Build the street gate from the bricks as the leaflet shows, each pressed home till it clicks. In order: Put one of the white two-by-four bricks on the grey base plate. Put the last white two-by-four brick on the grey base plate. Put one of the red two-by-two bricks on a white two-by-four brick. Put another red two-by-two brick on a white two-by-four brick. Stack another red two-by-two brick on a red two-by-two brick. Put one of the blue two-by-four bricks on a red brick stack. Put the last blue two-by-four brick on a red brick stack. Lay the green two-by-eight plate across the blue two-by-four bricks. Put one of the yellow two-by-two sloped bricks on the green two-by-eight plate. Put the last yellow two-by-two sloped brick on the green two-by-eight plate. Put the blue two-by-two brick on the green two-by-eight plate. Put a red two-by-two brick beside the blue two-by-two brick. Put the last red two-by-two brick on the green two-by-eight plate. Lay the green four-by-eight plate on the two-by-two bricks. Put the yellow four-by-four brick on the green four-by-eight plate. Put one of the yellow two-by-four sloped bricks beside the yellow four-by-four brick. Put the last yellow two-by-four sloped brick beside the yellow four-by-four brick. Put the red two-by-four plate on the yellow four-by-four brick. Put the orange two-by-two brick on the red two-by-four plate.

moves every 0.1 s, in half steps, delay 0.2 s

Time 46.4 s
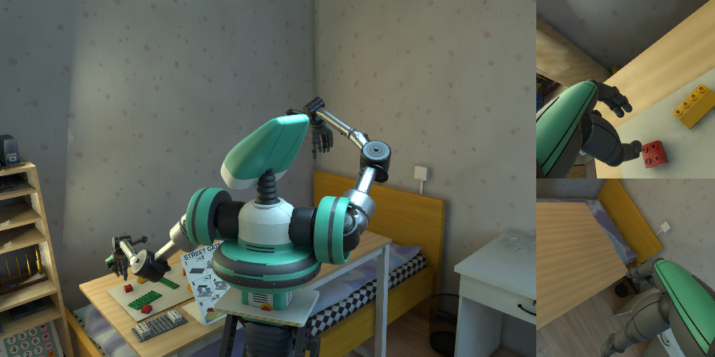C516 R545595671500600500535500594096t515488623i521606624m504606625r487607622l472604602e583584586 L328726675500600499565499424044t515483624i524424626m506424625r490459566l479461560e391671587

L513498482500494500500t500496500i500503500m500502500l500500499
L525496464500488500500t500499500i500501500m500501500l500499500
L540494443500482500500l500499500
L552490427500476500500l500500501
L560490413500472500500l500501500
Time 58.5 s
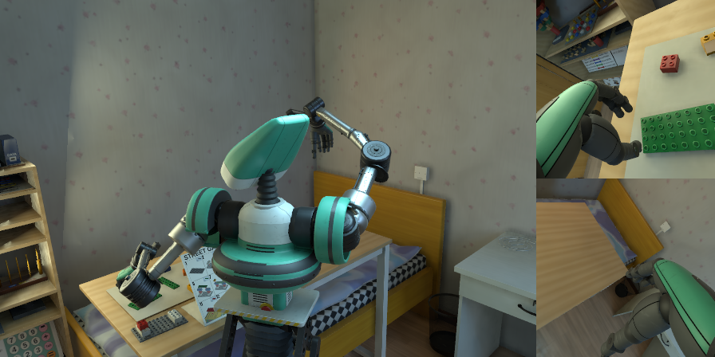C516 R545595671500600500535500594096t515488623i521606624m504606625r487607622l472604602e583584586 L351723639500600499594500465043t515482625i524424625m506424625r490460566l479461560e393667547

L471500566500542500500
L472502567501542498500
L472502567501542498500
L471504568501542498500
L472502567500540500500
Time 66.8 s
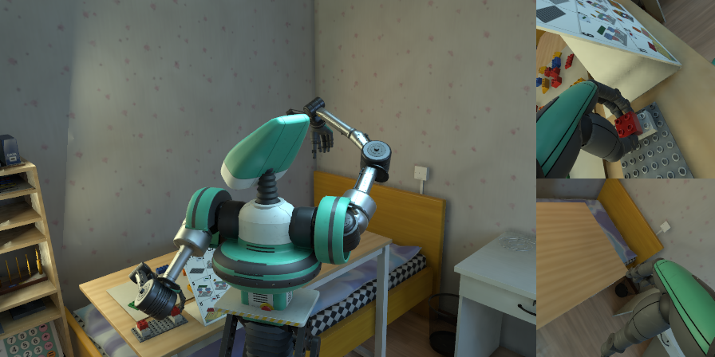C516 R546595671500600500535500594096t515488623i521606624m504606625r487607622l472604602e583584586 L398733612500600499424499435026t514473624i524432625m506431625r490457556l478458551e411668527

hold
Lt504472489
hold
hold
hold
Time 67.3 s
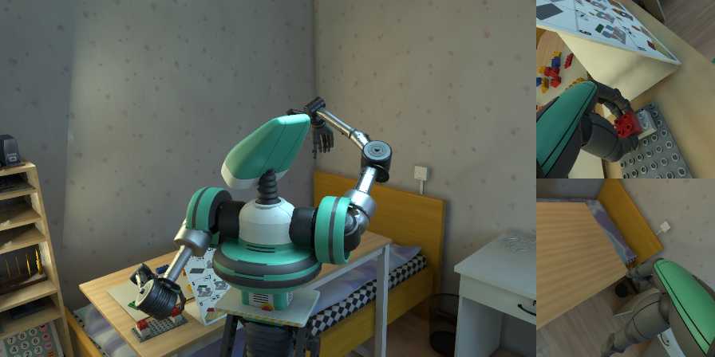C516 R546595671500600500535500594096t515488623i521606624m504606625r487607622l472604602e583584586 L398734613500600499424499435026t514473623i524433625m506432624r490457556l478458551e411668527

L500506497t502485496i499507498m500507498
L500500497t500500501i500501500m500501500
L500500500t500501500i500499500m500499500
L500500500t500501500i500499500m500499500
Lt500501500i500498500m500498500
Lt500502500i500497500m500497500
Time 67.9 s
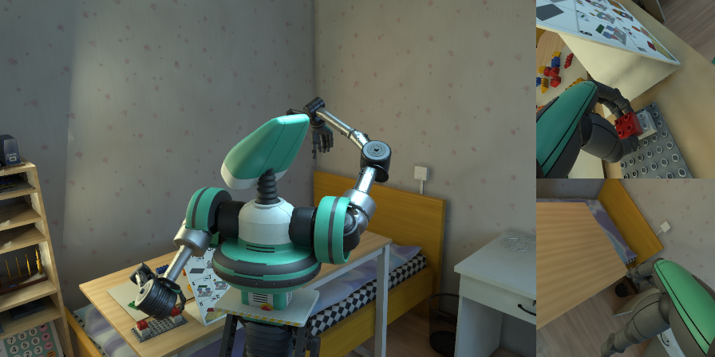C516 R545595672500600500535500594096t515488623i521606624m504606625r487607622l472604602e583584586 L398734613500600499424499435030t514476624i524431625m506430625r490457556l478458551e411668527

Lt501506500i500494500m500494500r500502504l500502503
Lm500496500r500501503l500501503
Lr500502507l501503504
L500494500t501502500i500498500m500499500l501501505
L498484499r500500504l500500503
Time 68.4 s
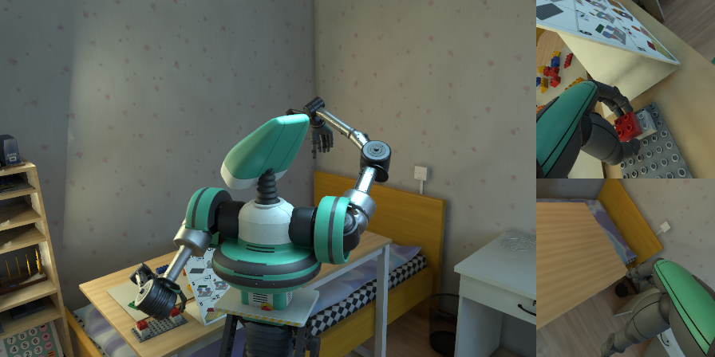C516 R545595671500600500535500594096t515488623i521606624m504606625r487607622l472604602e583584586 L398734612500600499424499435041t514481624i524425625m506425625r490458559l478459553e411668527

L500472497r500500502l500500503
L500464497r500500502
L493454502499500502500l501501502
L480442510
L460432523r500501501
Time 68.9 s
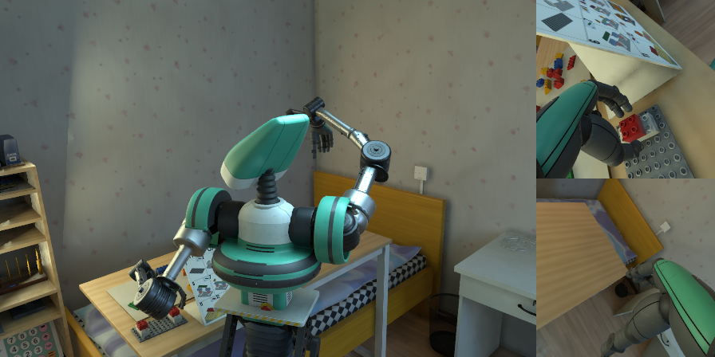C516 R545595671500600500535500594096t515488623i521606624m504606625r487607622l472604602e583584586 L398728612500600499424499435043t515482624i524424625m506424625r490459565l478461558e410665525

L440426533500498500500e462504537
L428422543e470530560
L427420550500498500500e466534575
L442420561
L463418572500498500500
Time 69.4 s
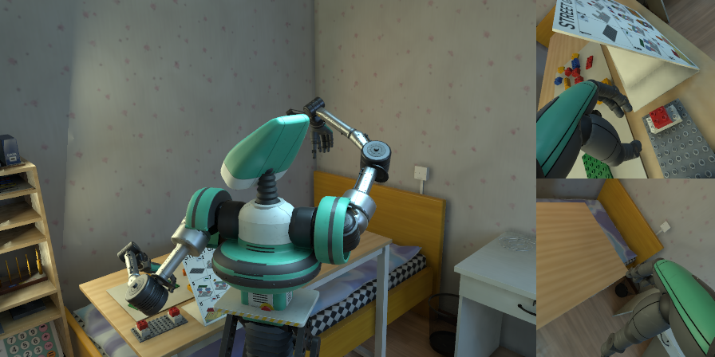C516 R545595671500600500535500594096t515488623i521606624m504606625r487607622l472604602e583584586 L384708621500600499424499435043t515482624i524424625m506424625r490460566l479461559e402668536

L489422584
L512432594499498502500
L526458602499498502500
L533484610
L536514609503498500500
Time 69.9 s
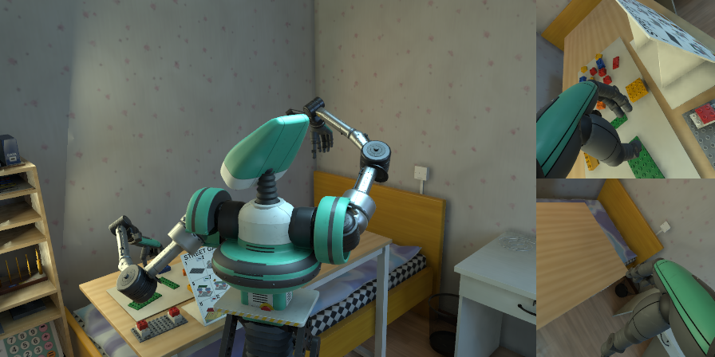C516 R545595671500600500535500594096t515488623i521606624m504606625r487607622l472604602e583584586 L380691640500600498425499434043t515482624i524424625m506424625r490460566l479461559e388665555

L535538606
L533554602e489490574
L534560601
L534562601
L534564601503498500500
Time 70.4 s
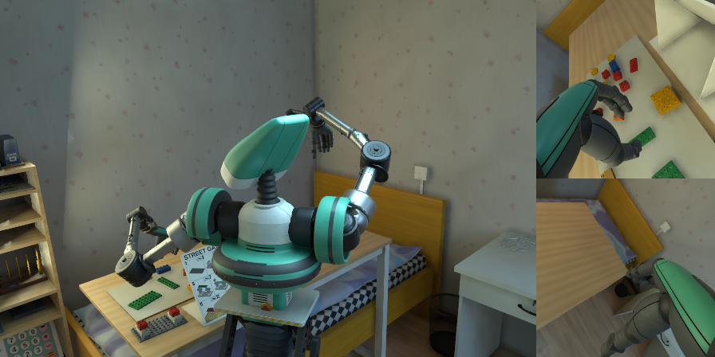C516 R545595671500600500535500594096t515488623i521606624m504606625r487607622l472604602e583584586 L387698666500600498426499433043t515482624i524424625m506424625r490460566l479461559e383662575

L534564601
L537564600
L535560596
L532556591
L528548579504498501500
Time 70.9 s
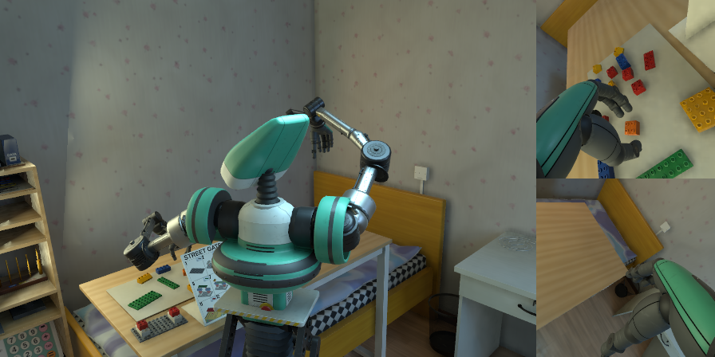C516 R545595671500600500535500594096t515488623i521606624m504606625r487607622l472604602e583584586 L394713691500600498427499432043t515482624i524424625m506424625r490460566l479461559e387660599

L526538562
L518524539503500500500
L511512518
hold
hold
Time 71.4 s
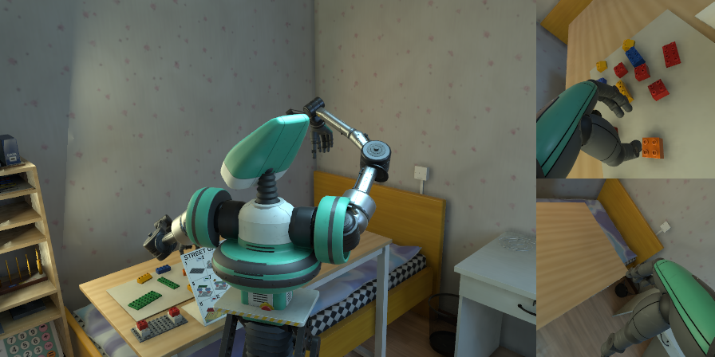C516 R546595672500600500535500594096t515488623i521606624m504606625r487607622l472604602e583584586 L398722707500600499428499431043t515482624i524424625m506424625r490460566l479461559e396662613

hold
hold
B504498500
B510494500
B519489500
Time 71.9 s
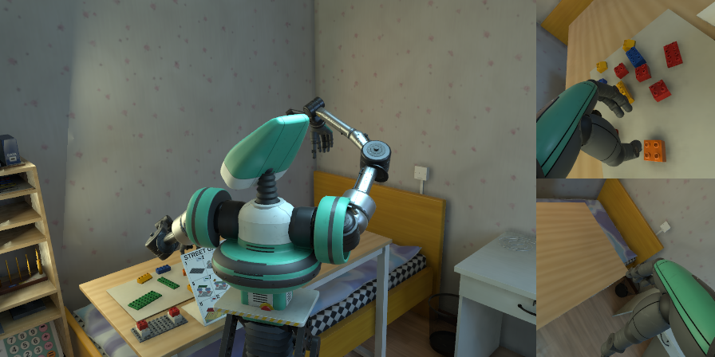C516 R545595671500600500535500594096t515488623i521606624m504606625r487607622l472604602e584584586 L398723707500600500427500431043t515482624i524424625m506424625r490460566l479461559e397662613

B526485500
B532482500
B536480500
B539478500
B541477500
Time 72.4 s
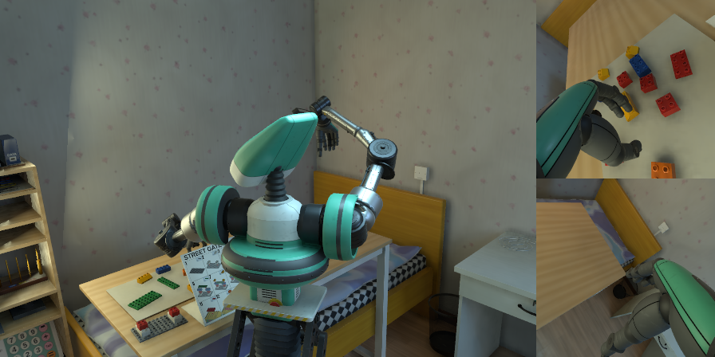C516 R556595680500600500535500594096t515488623i521606624m504606625r487607622l472604602e595584596 L408723715500600500427500431043t515482624i524424625m506424625r490460566l479461559e408662623

B540477500
B538478500
B535480500
B530483500
B524487500
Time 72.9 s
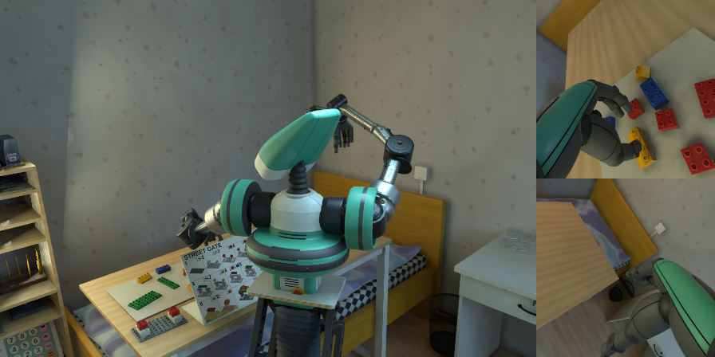C516 R575595696500600500535500594096t515488623i521606624m504606625r487607622l472604602e613584610 L428723731500600500427500431043t515482624i524424625m506424625r490460566l479461559e426662637

B516491500
B509495500
hold
hold
hold
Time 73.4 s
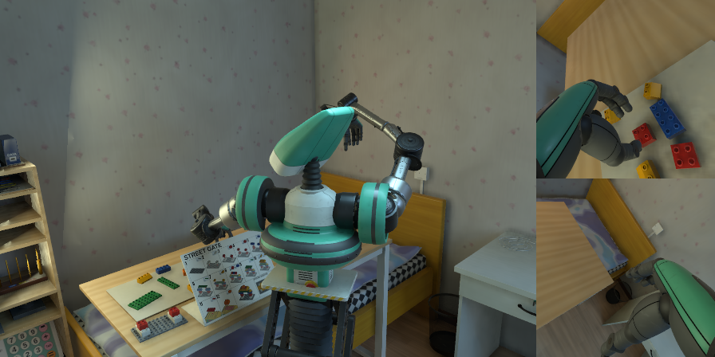C516 R582595701500600500535500594096t515488623i521606624m504606625r487607622l472604602e619584615 L434723737500600499427499431043t515482624i524424625m506424625r490460566l479461559e432662643

hold
hold
L499520504500498500500
L494542508
L492558507500496500500
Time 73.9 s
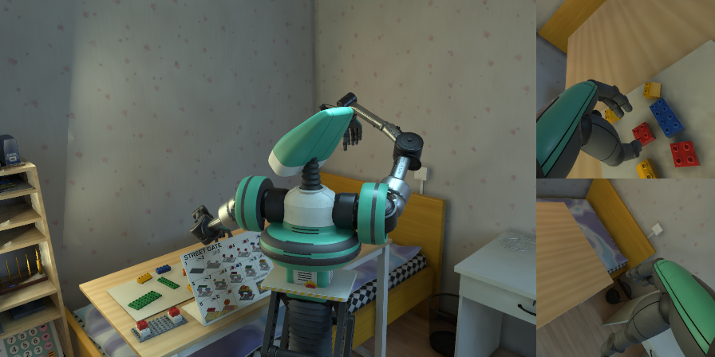C516 R581595701500600500535500594096t515488623i521606624m504606625r487607622l472604602e619584615 L434723736500600500427500431043t515482624i524424625m506424625r490460566l479461559e433662643

L495556506500496500500
L498548503
L500536503500498500500
L502520501
hold
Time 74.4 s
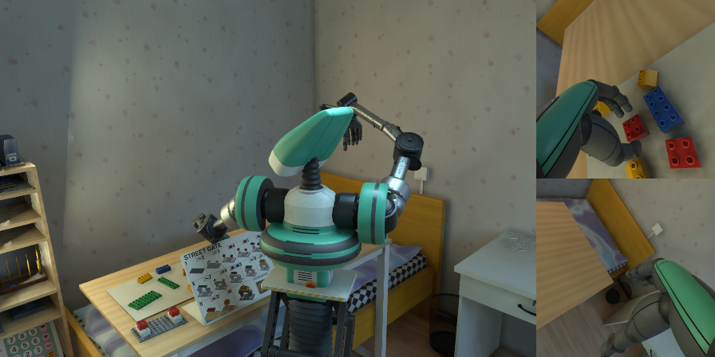C516 R581595701500600500535500594096t515488623i521606624m504606625r487607622l472604602e619584615 L432737737500600499429500429043t515482624i524424625m506424625r490460566l479461559e440664649

hold
L498498499
hold
Lt500495500i499505500m500505500
Lt500489500i499511500m500510500
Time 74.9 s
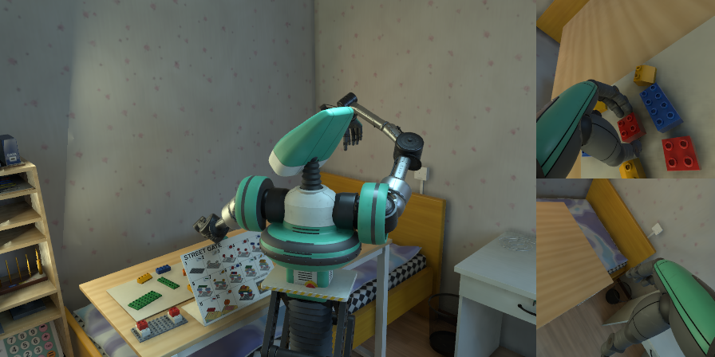C516 R581595701500600500535500594096t515488623i521606624m504606625r487607622l472604602e619584615 L432738737500600499430500429043t515482624i524424625m506424625r490460566l479461559e440664649

Lt500492501i500508501m500508501
Lt500493499i500502500m500502500r500500499
Lt501484495i499506498m500506497r500500497l500499498
Lt503473490i498512496m499511495l501500497
Lt503474491i498514496m499513495r500500497l501500497
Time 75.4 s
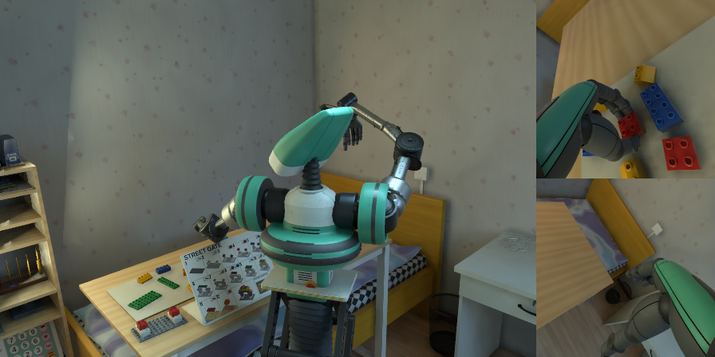C516 R581595701500600500535500594096t515488623i521606624m504606625r487607622l472604602e619584615 L432738737500600499430500429028t515473624i524431625m506431625r490460565l479461559e440664649

Lt502473491i498516496m499515495r500500497l501500498
Lr500500497l500500498
Lt502473490r500500497l500500498
Lr500500497l500500498
hold
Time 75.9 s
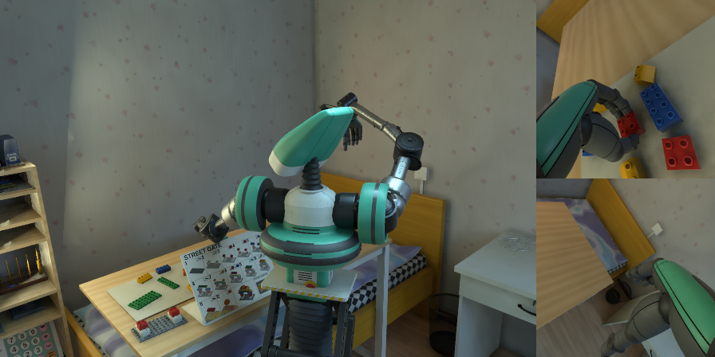C516 R581595701500600500535500594096t515488623i521606624m504606625r487607622l472604602e619584615 L432738737500600499430500429026t515473624i523432625m505432625r490460560l479461555e440664649

Lr500499498l500499498
hold
hold
Lr499499499l500499499
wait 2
L498490499i499514496m500513495r500499499l500499499
L498478499
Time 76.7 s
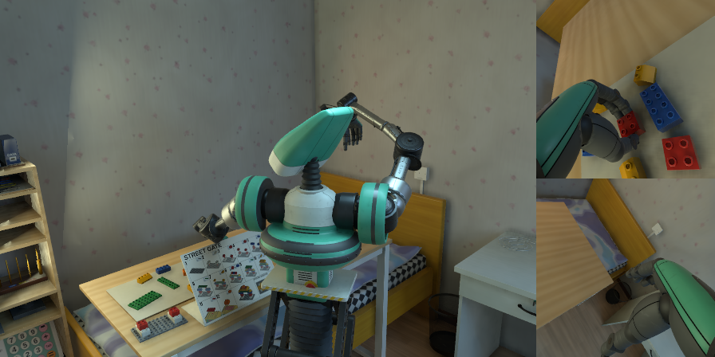C516 R581595701500600500535500594096t515488623i521606624m504606625r487607622l472604602e619584615 L432738737500600499430500429026t515473624i523432625m505432625r490459557l478459552e440664649

L498468499t502474491r500498499
L498462496500498500500
L492454481500490500500
L482444464500484500500
L474444438500478500500e432502407
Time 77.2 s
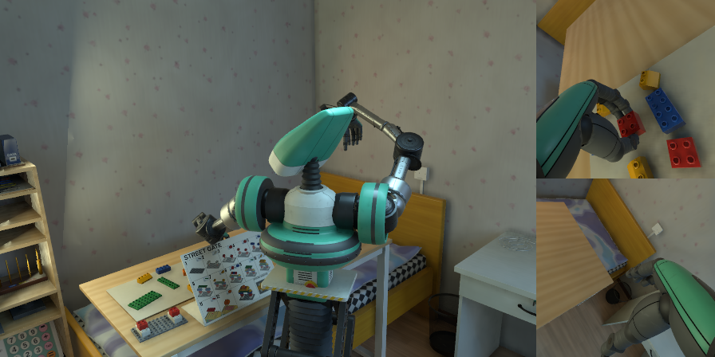C516 R581595701500600500535500594096t515488623i521606624m504606625r487607622l472604602e619584615 L431728736500600500433500426026t515473624i523432625m506432625r490457556l478458551e434664643

L465446424498476499500t501475491m500512495e449514394
L457450408498472499500i499513496e462522387
L452448401498470499500e470518383
L449450397499468502500
L448454396499470502500
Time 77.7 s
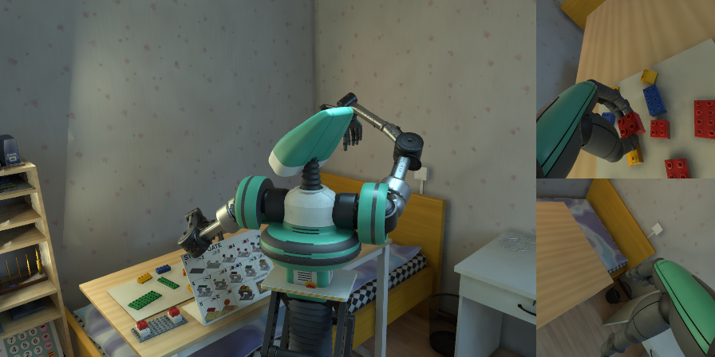C516 R581595701500600500535500594096t515488623i521606624m504606625r487607622l472604602e619584615 L423714715500600500450501413026t514473624i524432625m506432625r490457556l478458551e423666616

L446458395497470500500m499513495
L447460393498470499500
L449466392498468499500
L447472390497468500500
L448480389497470500500
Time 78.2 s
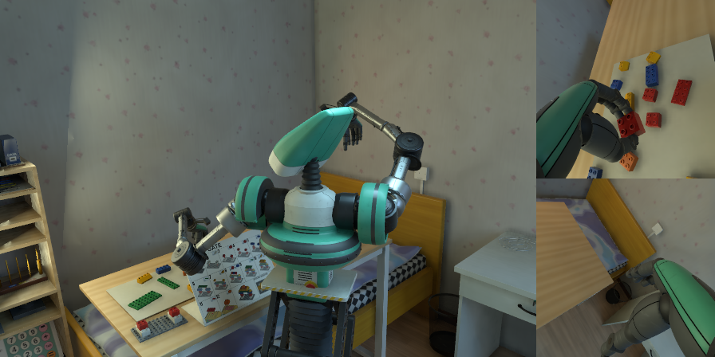C516 R581595701500600500535500594096t515488623i521606624m504606625r487607622l472604602e619584615 L412704689500600501474501403026t514473624i524432625m506432625r490457556l478458551e425669589

L448486389498470499500
L448494386498470499500
L447500388498470499500
L448508389498470499500
L450514390498470499500t503475491i498513496
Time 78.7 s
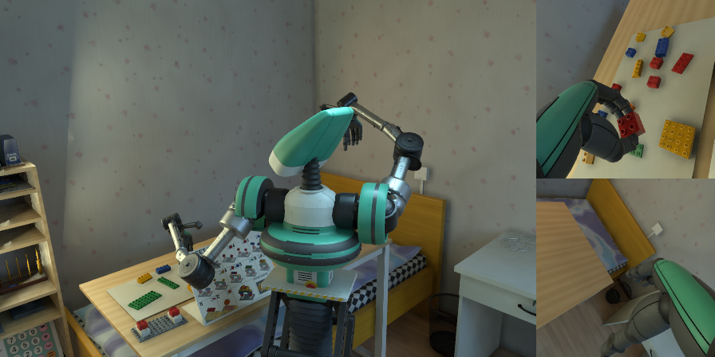C516 R581595701500600500535500594096t515488623i521606624m504606625r487607622l472604602e619584615 L400700661500600501500501400026t514473624i524432625m506432625r490457556l478458551e437669567

L452520391498470499500
L452524391498470499500
L450530393498470499500
L452534394498470499500e544472451
L452536397500472500500t503474491i499514496e529448444
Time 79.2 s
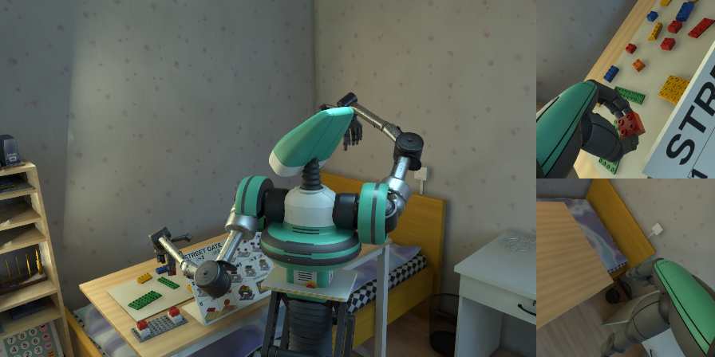C516 R581595701500600500535500594096t515488623i521606624m504606625r487607622l472604602e619584615 L390705636500600501523501403026t515473624i523432625m506432625r490457556l478458551e452668553

L452538397499472502500e516430442
L452544397500470500500e512432451
L453546400500470500500e509444464
L455546404500470500500e512472481
L460546413500474500500e512492491
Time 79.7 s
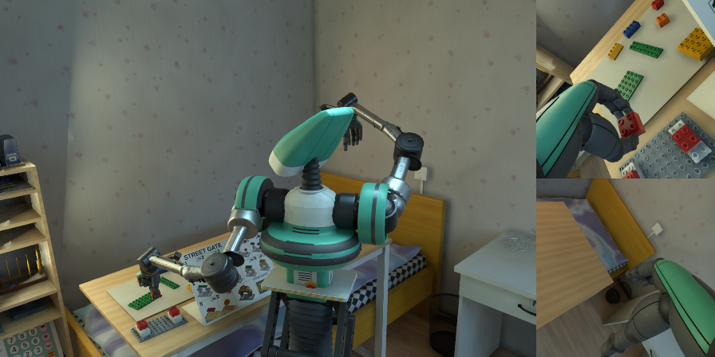C516 R581595701500600500535500594096t515488623i521606624m504606625r487607622l472604602e619584615 L378716606500600501549501413026t515473624i523432625m506432625r490457556l478458551e458654541

L470544433500480500500e507500498
L479538454500486500500
L488524476
hold
hold
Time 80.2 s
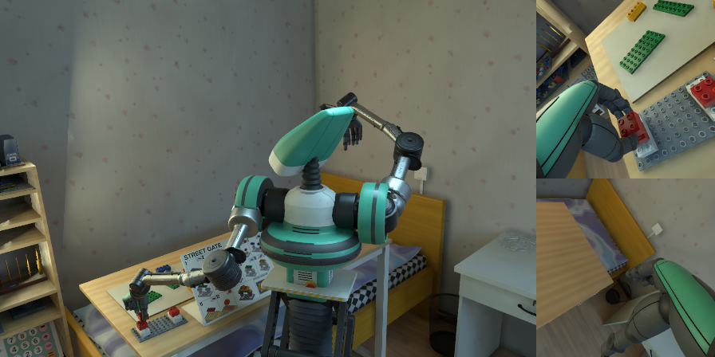C516 R581595701500600500535500594096t515488623i521606624m504606625r487607622l472604602e619584615 L373725593500600501561501421026t515473624i523432625m506432625r490457556l478458551e459654540

hold
hold
L500500497499498502500
L499500494e501492496
L499502494
L498502499
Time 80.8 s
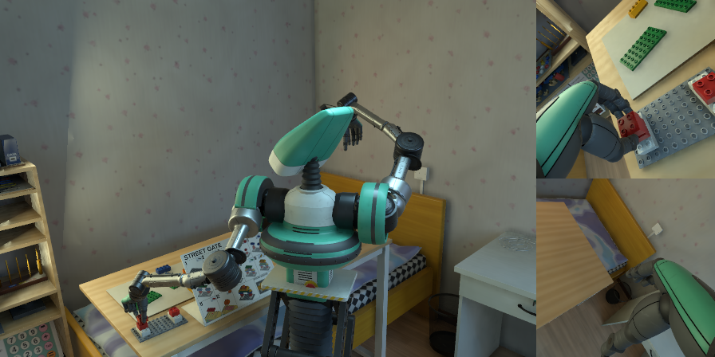C516 R581595701500600500535500594096t515488623i521606624m504606625r487607622l472604602e619584615 L372725593499600500561501421026t515473624i523432625m506432625r490457556l478458551e460653540

L497504500
L497506500
L499510502
L500512500e497498500
Le496496499
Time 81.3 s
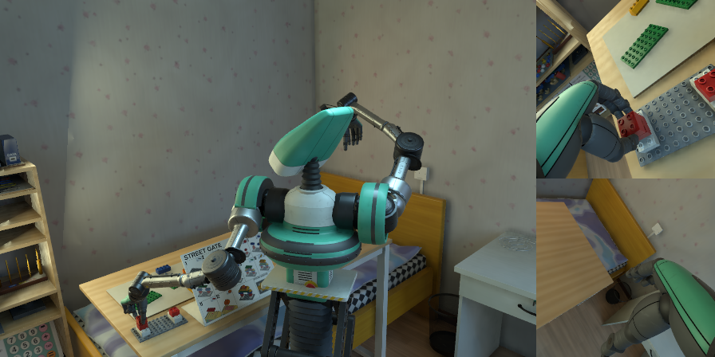C516 R581595701500600500535500594096t515488623i521606624m504606625r487607622l472604602e619584615 L372725592499600500561501421026t515473624i523432625m506432625r490457556l478458551e459653540

hold
Lt503472490
Li499514496
hold
L500510500m500513495
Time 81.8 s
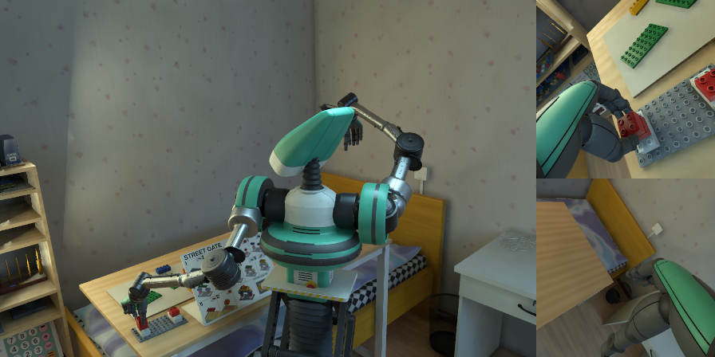C516 R582595701500600500535500594096t515488623i521606624m504606625r487607622l472604602e619584615 L372726592499600500561501421026t515473624i524433625m506432624r490457556l478458551e458652540

L500512500
L501518498
L503522500
L503522500e498504503
L503520500e499500502
Le499502502
hold
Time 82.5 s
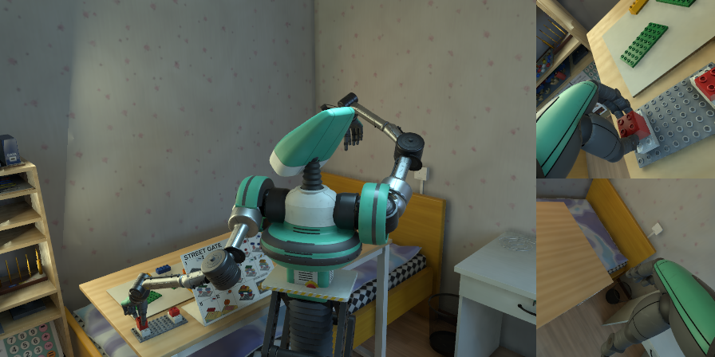C516 R582595701500600500535500594096t515488623i521606624m504606625r487607622l472604602e619584615 L372727592498600501561502421026t515473624i524433625m506432624r490457556l478458551e458652540

hold
L500508500t501485496i499507498m500507498
L500500500t500499500i500500501m500501500
L500500500t500501500i500499500m500499500e507506500
Lt500501500i500499500m500499500
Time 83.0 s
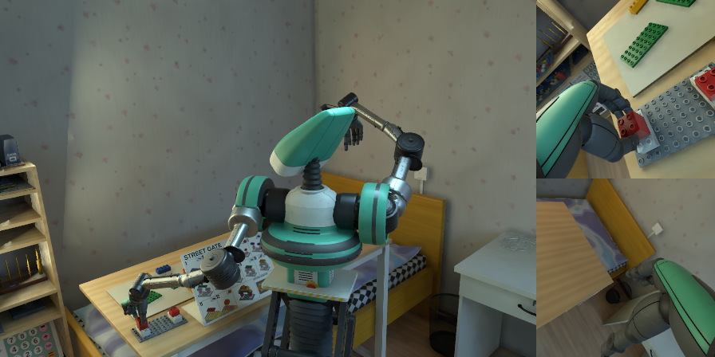C516 R581595701500600500535500594096t515488623i521606624m504606625r487607622l472604602e619584615 L372726592499600500561501421027t515474624i524432625m507432624r490457556l478458551e458652540

Lt500501500i500498500m500498500
Lt500502500i500497500m500497500
Lt500507500i500493500m500493500r500501504l500501503
Li500495500
Lt500504500m500497501r500502507l501502506
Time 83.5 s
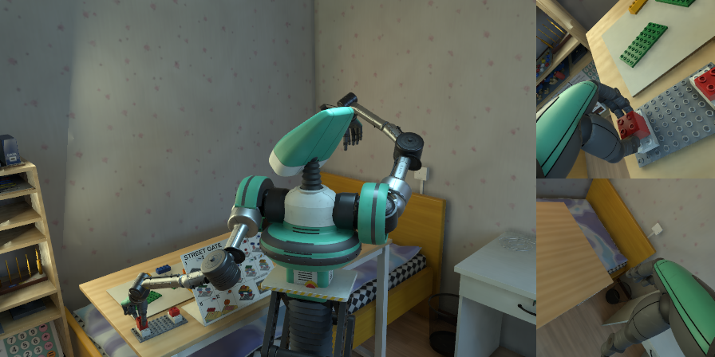C516 R581595701500600500535500594096t515488623i521606624m504606625r487607622l472604602e619584615 L372727592499600500561501421036t515478624i524428625m507427625r490457557l478458551e458653540

L500494500t500502500i500499500r500500504l500501503
L500484500r500499503l500500503
L500474500r500500502l500500502e507500498
L501468498e510502497
L502460504500494500500e514500495
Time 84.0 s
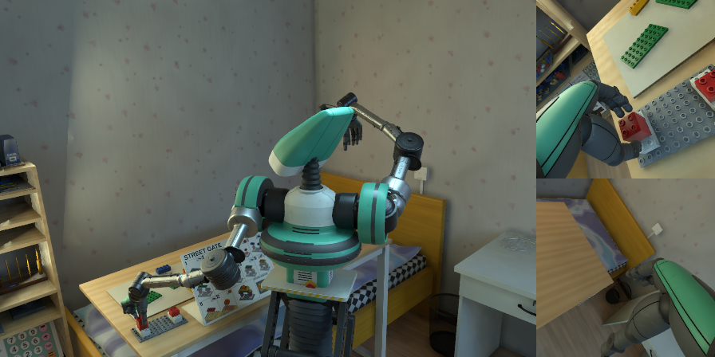C516 R581595701500600500535500594096t515488623i521606624m504606625r487607622l472604602e619584615 L372724592499600500561501421044t515483624i524424625m507424625r490458563l478460557e459652540

L505448516500482500500r500501501l501500501e519496492
L514442535500470500500e520498493
L521440556499462502500r500501501e516500495
L526442569497460500500r500500501l500501501
L528442576498458499500r500500501e489504504
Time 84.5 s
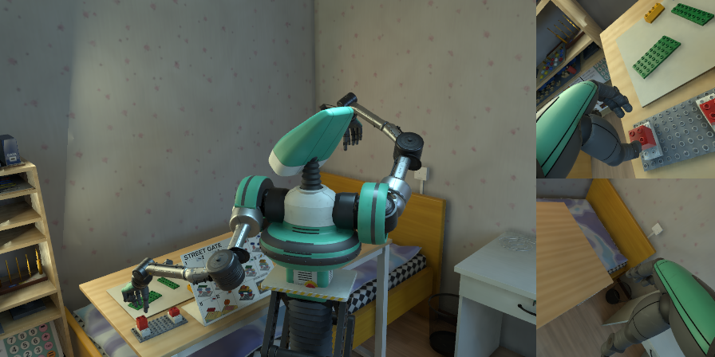C516 R581595701500600500535500594096t515488623i521606624m504606625r487607622l472604602e619584615 L374712599499600500574501433044t515483624i524424625m507424625r490460565l479460559e463652539

L528446579500458500500e476502509
L528450579500458500500e462502514
L532456581500458500500e454524531
L532464584500458500500e455560554
L533472590500458500500e458592583
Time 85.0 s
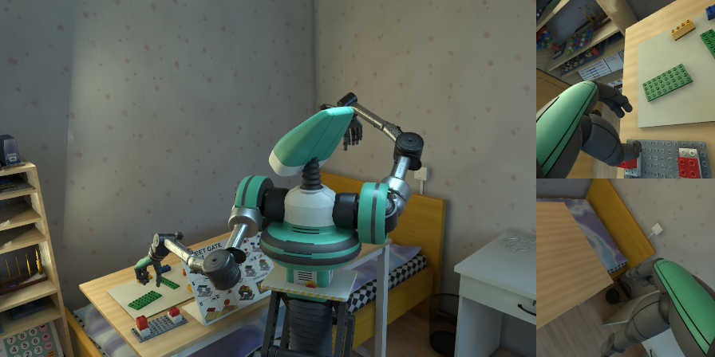C516 R581595701500600500535500594096t515488623i521606624m504606625r487607622l472604602e619584615 L381699619499600500592501462044t515483624i524424625m507424625r490460566l478461560e457654542

L533482590500458500500e454588595
L534494591500458500500e446566599
L534510591500458500500e443546600
L536520589500458500500e448538603
L534530585498460499500e461534606
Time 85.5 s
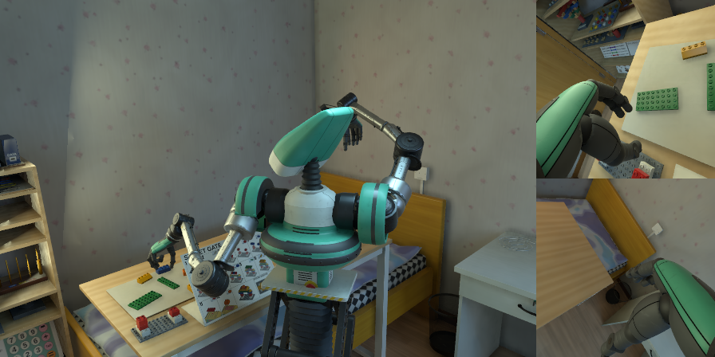C516 R581595701500600500535500594096t515488623i521606624m504606625r487607622l472604602e619584615 L390697644499600500600501500044t515483624i524424625m507424625r490460566l478461560e444672563

L533540582498460499500e474532605
L530550580500460500500e488530603
L529558574501460498500e498530599
L529562572501460498500e508528596
L528564569501460498500e519526594
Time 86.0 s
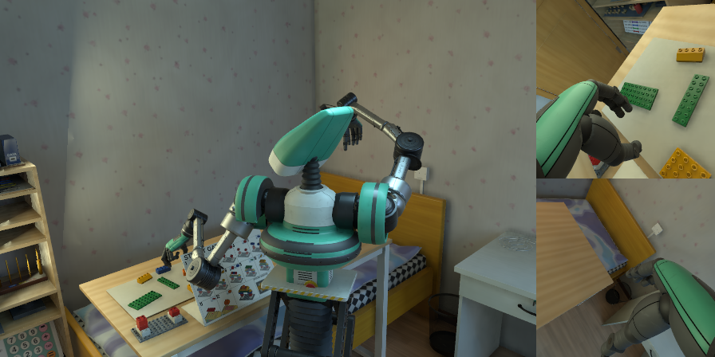C516 R581595701500600500535500594096t515488623i521606624m504606625r487607622l472604602e619584615 L396707662499600500595501531044t515483624i524424625m507424625r490460566l478461560e437680589

L525564566500460500500e553538600
L524556558500466500500e563536592
L525558546497472498500e555526574
L493504502500500500500 B500500501
hold
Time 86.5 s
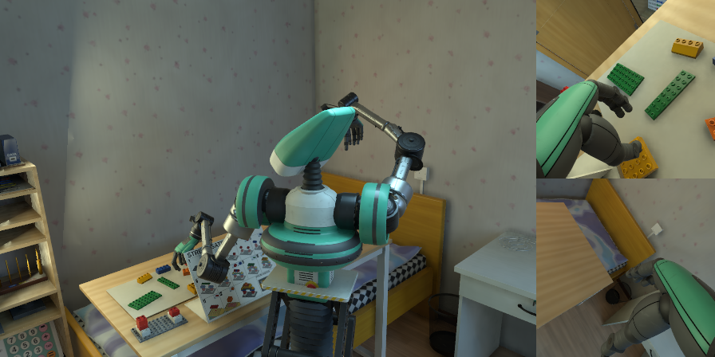C516 R582595700500600501535500594096t515488623i521606624m504606625r487607622l472604602e619584615 L399716673498600501586501552044t515483624i524424625m507424625r490460566l478461560e441685604

R492498504
hold
hold
L493504502500500500500e486492495
Le458472489
